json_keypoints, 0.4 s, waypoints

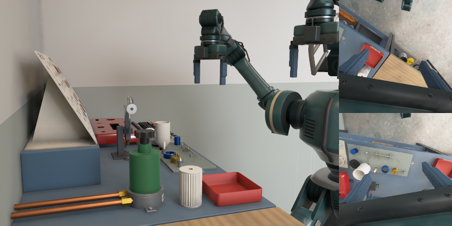R 393 -301 1163, 0 0 -100, 0 100 0, 110. L 409 80 1196, 0 0 -100, 0 100 0, 110. Base. Camera 1213 472 1216, -63 -76 -15, -77 64 0
{"right": {"points": [393.3, -301.3, 1283.1, 393.3, -366.2, 1163.1, 393.3, -236.2, 1163.2]}, "left": {"points": [408.9, 80.5, 1315.5, 408.8, 145.4, 1195.5, 409.1, 15.4, 1195.6]}, "base": [0.0, 0.0, 0.000]}

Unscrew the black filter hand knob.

{"base": [8.2, 4.4, -0.018]}
